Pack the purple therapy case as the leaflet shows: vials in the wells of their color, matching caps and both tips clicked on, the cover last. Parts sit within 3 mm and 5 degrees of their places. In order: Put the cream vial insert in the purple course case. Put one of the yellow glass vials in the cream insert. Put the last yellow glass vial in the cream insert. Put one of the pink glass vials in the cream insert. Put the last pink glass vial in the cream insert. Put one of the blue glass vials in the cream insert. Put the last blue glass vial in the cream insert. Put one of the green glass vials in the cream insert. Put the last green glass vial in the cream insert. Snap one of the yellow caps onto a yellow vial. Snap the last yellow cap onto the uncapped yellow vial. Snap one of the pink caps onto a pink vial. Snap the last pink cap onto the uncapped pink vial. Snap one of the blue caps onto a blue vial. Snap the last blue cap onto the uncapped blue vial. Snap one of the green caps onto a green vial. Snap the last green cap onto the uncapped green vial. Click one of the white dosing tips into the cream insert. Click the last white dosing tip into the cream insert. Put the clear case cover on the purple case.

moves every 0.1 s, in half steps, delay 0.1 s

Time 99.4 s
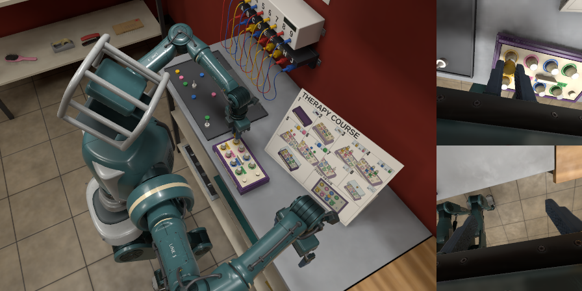C556 R548723320501600499545499411110e488674275 L518762440501600501547501411019e467689493

L500500500
hold
L500500500
L500508500
L500518502
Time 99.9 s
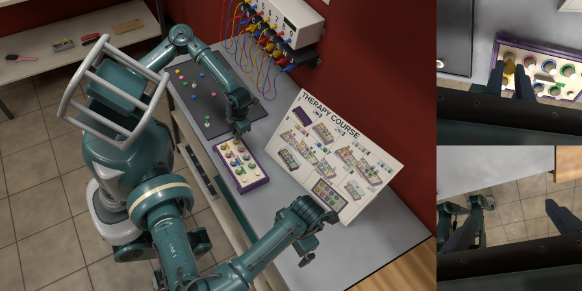C556 R548723320501600500545499411110e488674275 L518763439501600501546500411019e468689492

L500520502
L500518500
L500518500
L500522500
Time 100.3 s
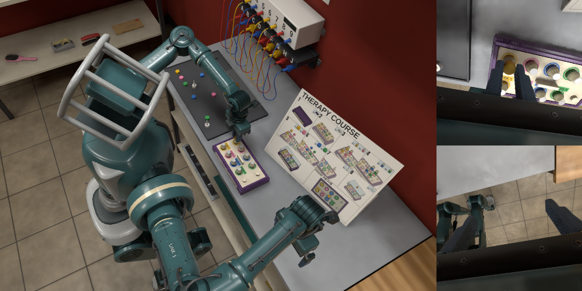C556 R548723320501600500545499411110e488674275 L518767440501600501546501411019e468691492

L500520500
L498524500
L500526502
L500530502
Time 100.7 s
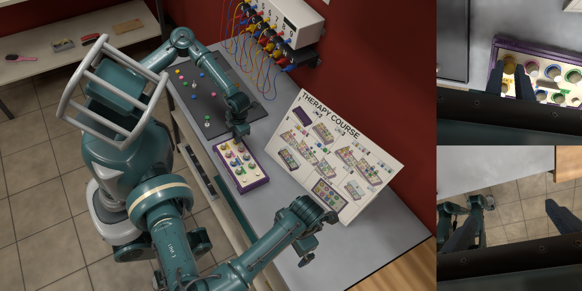C556 R548723320501600500545499411110e488674275 L518768439502600501546500411019e469692492

hold
L498528502
L498516502
L496504502
L498496500
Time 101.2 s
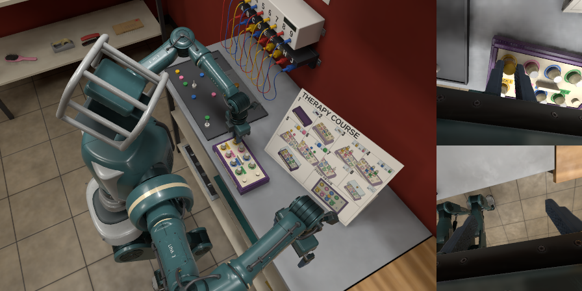C556 R548723320501600500545499411110e488674275 L519768439502600501546500411019e469692492

L498488500
hold
L500494500
hold
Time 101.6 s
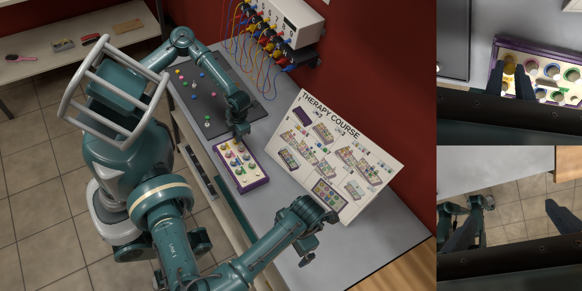C556 R548723320501600500545499411110e488674275 L518766440501600501546500411019e468691492

hold
L500504500
L500510500500500500514
hold
hold
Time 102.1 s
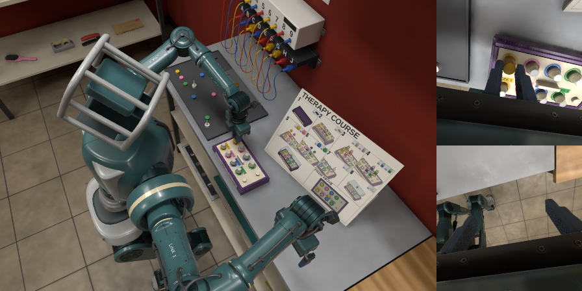C556 R548723320501600500545499411110e488674275 L518768440501600501546501411025e468692492

L500500500
hold
hold
L498484502
L496468506
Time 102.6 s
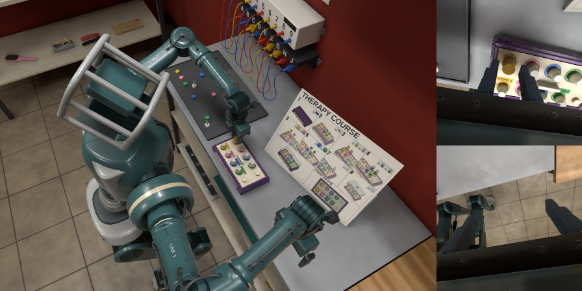C556 R548723320501600500545499411110e488674275 L518768440501600501546501411033e469692492

L484462527e471474520
L467468550500498500500e454478537
L454474575500496500500e433484554
L445480588500496500500e420492561
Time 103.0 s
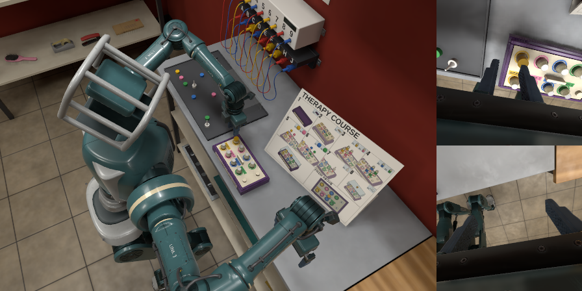C556 R548723320501600500545499411110e488674275 L514760447501600501547500412033e463688497

L440486596500496502500e410500562
L440490596500496502500e405504556
L440494596500494500500e403508548
L440496594e402514540
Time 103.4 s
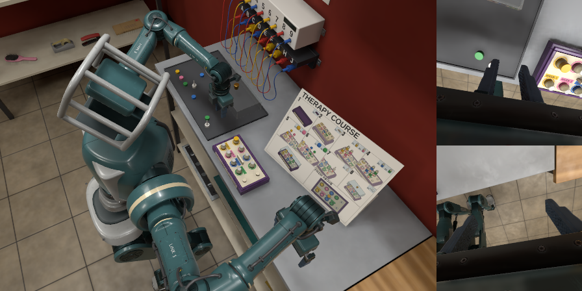C556 R548723320501600500545499411110e488674275 L501757467501600501550500413033e444687509

L440498596500496502500e400518534
L442500596500496502500e403522526
L442500596500494500500e401528520
L440502596e407530512
